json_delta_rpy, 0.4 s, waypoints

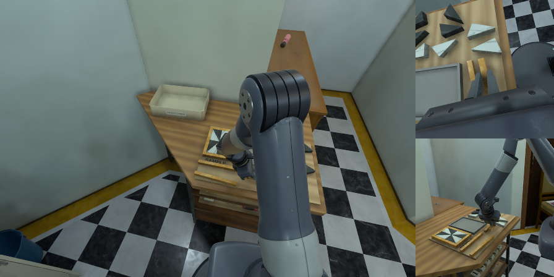R 443 39 61, 6 -55 -83, -100 -9 -1, 13. Base. Camera 18 167 750, 65 11 -76, 16 -99 0

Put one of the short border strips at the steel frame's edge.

{"arm": {"position": {"x": 4.6, "y": 0.7, "z": 16.0}, "rotation": {"roll": 3.8, "pitch": 0.1, "yaw": 15.7}, "grip": 0.06}, "base": {"forward": 0.1, "left": 0.1, "turn_left": 0.0}}
